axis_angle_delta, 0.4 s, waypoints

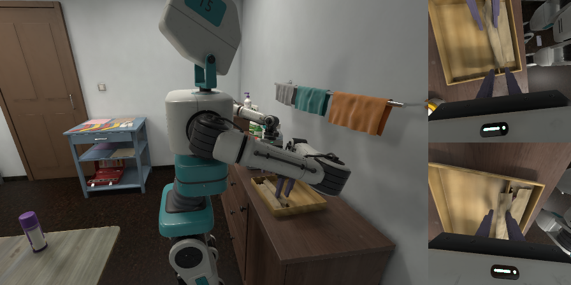R 408 8 37, -7 18 -98, -100 -7 6, 36. L 397 166 77, -15 -29 -95, -99 0 16, 30. Base. Camera -10 -725 588, 14 93 -35, 99 -15 -2

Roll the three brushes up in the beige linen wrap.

right position: -0.1 0.1 -0.4; rotation: -0.21 0.96 0.16 14.5; gripper: 3.1
left position: 0.0 1.1 0.1; rotation: -0.83 -0.37 0.41 1.2
